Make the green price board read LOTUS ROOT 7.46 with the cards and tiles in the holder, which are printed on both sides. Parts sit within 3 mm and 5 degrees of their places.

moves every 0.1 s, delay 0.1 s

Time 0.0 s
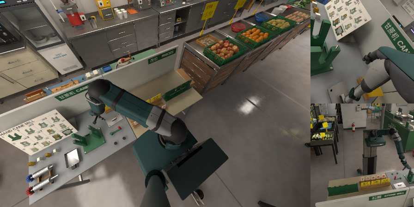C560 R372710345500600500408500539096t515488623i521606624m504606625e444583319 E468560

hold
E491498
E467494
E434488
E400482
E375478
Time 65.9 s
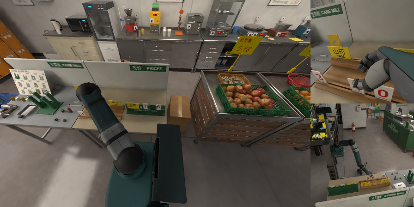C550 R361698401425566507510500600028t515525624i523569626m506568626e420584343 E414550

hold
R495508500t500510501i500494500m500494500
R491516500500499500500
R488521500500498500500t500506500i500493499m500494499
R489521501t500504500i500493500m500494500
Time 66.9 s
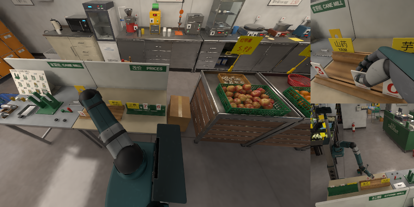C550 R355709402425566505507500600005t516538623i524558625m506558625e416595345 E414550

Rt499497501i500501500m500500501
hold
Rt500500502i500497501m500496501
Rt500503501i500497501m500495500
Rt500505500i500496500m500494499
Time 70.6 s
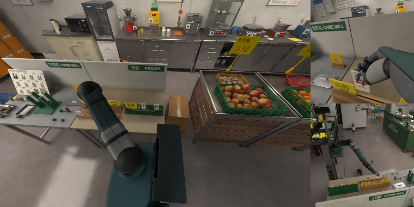C550 R343671430426567510509496599000t515539625i524553625m505553626e422582344 E414550

B455500500
B449500500
B444500500
B439500500
B435500500
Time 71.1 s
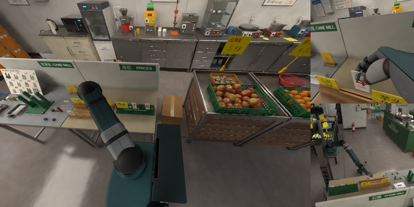C550 R342671430426567510509496599000t515539625i524553625m505553626e422582344 E414550

B432500500
B429500500
R500500500500500500500 B427500500
B427500500
B427500500
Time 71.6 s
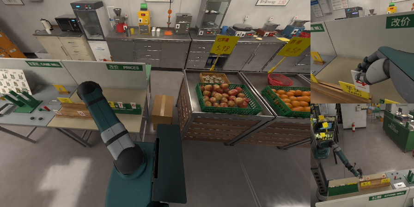C550 R342671430426567510509496599000t515539625i524553625m505553626e422582344 E414550

B427500500
B428500500
B431500500
B434500500
B438500500
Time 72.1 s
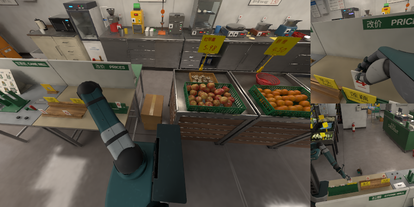C550 R342671430426567510509496599000t515539625i524553625m505553626e421582344 E414550

B442500500
B447500500
B452500500
B459500500
B465500500
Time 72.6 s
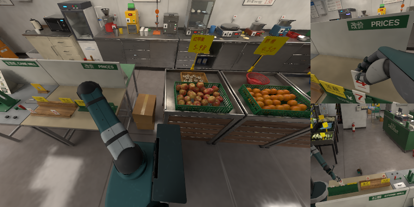C550 R342671430426567510509496599000t515539625i524553625m505553626e421582344 E414550

B472500500
B480500500
B487500500
hold
hold
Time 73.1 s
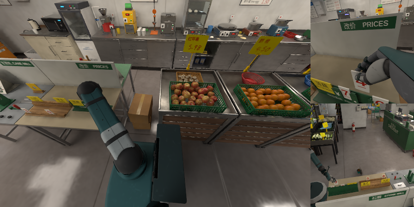C550 R342671430426567510509496599000t515539625i524553625m505553626e421582344 E414550

hold
hold
hold
hold
hold
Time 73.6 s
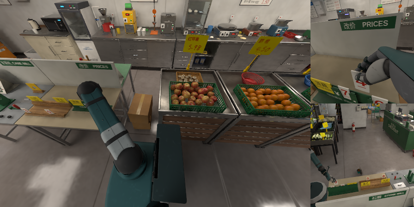C550 R342671430426567510509496599000t515539625i524553625m505553626e422582344 E414550

R496509500499499498500
R493517500497498496500
R494518500
R498515500t502520492i497490495
R500513500
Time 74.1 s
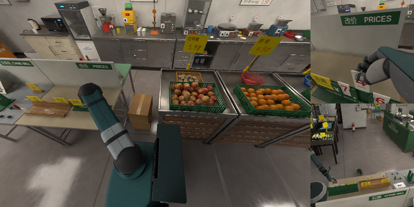C550 R340677430429570507508498600000t515539625i524553625m505553626e420586345 E414550

R500512500
R500517500
R500523500
R501527500
R500527500
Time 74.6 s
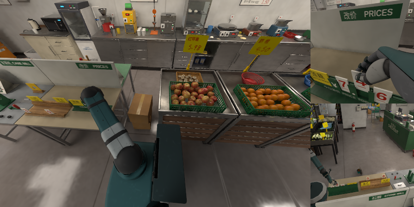C550 R340686430429570507508498600000t514540624i523553625m505553626e419593346 E414550

R500522500
R501515500
R501508500
R501504500
R500502500
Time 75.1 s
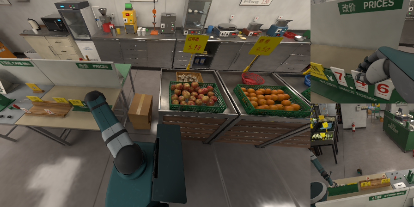C550 R340696430429570507508498600000t514540624i523553625m505553626e418601348 E414550

R500501500
hold
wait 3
R500501499
Rt502519493i499490497
hold
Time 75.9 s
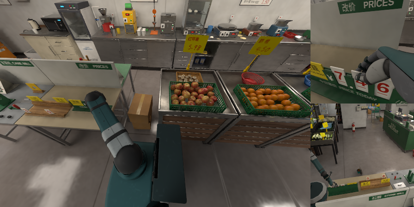C550 R340696430429570507508498600000t514540624i523553625m505553626e418602348 E414550

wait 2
R500500500t501515495i498492497m500492496
Rt500505499i499497499m500497499
R500499500t500499500i500501500m500501500
R500497500t500497500i500503500m500503500
R499487500t500495500i500506500m499505500
R501475498t501484499i500518499m500515499
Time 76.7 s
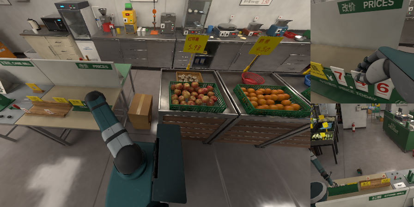C550 R340696430429570507508498600002t514537625i524555626m505555626e418601348 E414550

R508466491t501474499i500527499m500522499
R516465482t501472499i499523500m501525500
R524472471t500481500i500518500m501521500
R531483463t500491500i500509500m501512500
R534488459
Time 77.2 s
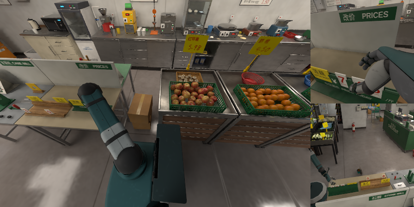C550 R347681423428569507508497600060t515508624i524583626m506583626e421582344 E414550

R534489458
R532490460499500500500
R529491464
R521494474
R513497483500500500500
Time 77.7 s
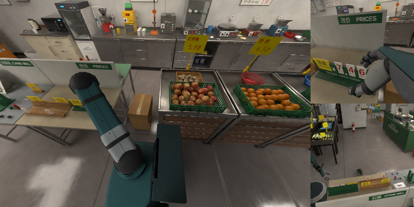C550 R365675403429569508509498600067t515505624i524588625m506588625e428564336 E414550

R505499492
hold
hold
hold
hold
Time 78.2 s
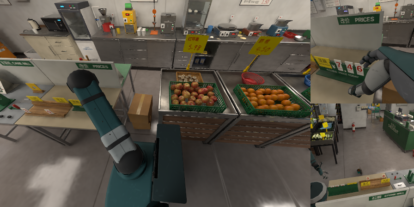C550 R368674398429569508509498600067t515505624i524588625m506588625e429562335 E414550

hold
hold
hold
hold
hold
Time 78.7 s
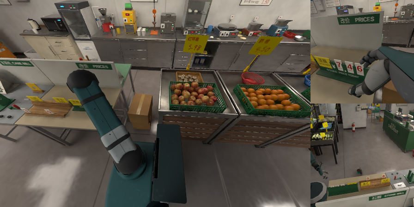C550 R368674398429569508509498600067t515505624i524588625m506588625e429562335 E414550

done
